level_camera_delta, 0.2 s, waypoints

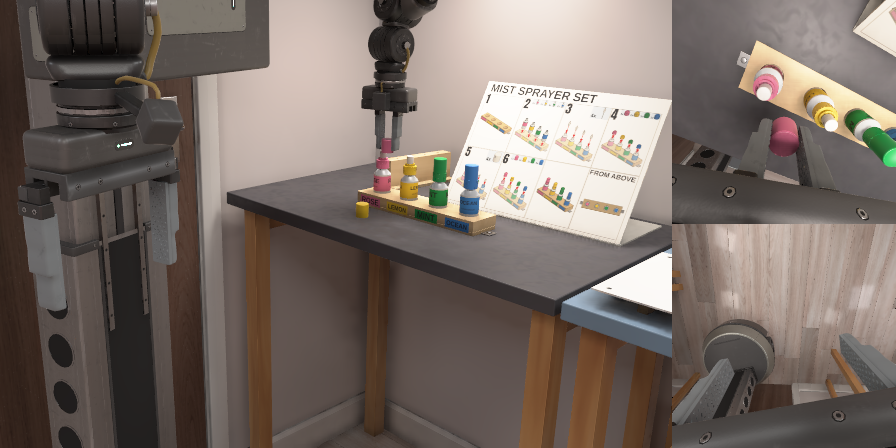R -181 217 572, 0 100 0, -52 0 -86, 110. L 115 301 1574, 0 100 -1, 84 0 -55, 26. Base. Camera 447, 0 29 96, 100 -1 0

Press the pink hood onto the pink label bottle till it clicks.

R500500500 L495494536500500500474 B500500500
